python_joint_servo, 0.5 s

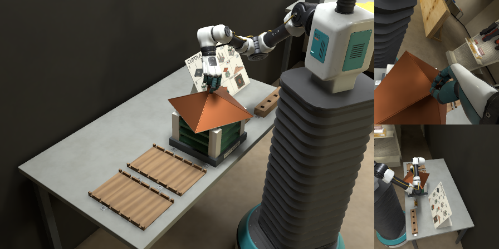R joints 11 43 124 81 -98 -48, 377 -251 286, 8 -2 -100, 10 99 -1, 4, tips 20 38 123, 22 51 122, -1 63 124, -11 43 56, -22 41 51. Torso joints 458. Base. Camera 1071 1164 1222, -31 -75 -58, -93 37 1
arm.servo_j([0.191, 0.747, 2.159, 1.420, -1.707, -0.845])
arm.gripper.move(0.004)
arm.move_thumb(0.020, 0.038, 0.123)
arm.move_index(0.022, 0.051, 0.122)
arm.move_middle(-0.001, 0.063, 0.124)
arm.move_ring(-0.011, 0.043, 0.056)
arm.move_little(-0.022, 0.041, 0.051)
torso.move(0.458)
base.move(0.000, 0.000, 0.000)

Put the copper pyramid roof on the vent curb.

arm.servo_j([0.213, 0.752, 2.158, 1.429, -1.713, -0.832])
arm.gripper.move(0.000)
arm.move_thumb(0.019, 0.061, 0.112)
arm.move_index(0.021, 0.046, 0.120)
arm.move_middle(0.005, 0.047, 0.118)
arm.move_ring(-0.011, 0.043, 0.055)
arm.move_little(-0.021, 0.041, 0.051)
